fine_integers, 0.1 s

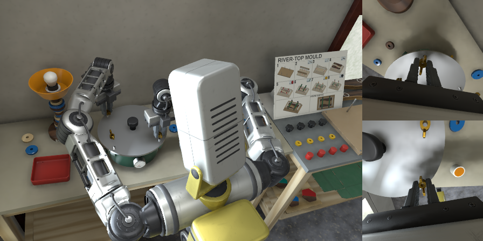R 404 -24 929, 0 0 -100, 4 -100 0, 17. L 582 123 932, 0 0 -100, 39 -92 0, 17. Base. Camera -272 316 1769, 60 -38 -71, -44 -89 11
40362,-2427,92890,-31384,-560,5,1698,58169,12346,93210,30782,6279,36,1697,0,0,0

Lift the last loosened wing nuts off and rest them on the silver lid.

42660,-2738,93390,-31400,-575,3,39,56373,12957,93210,31410,290,36,12,0,2,4
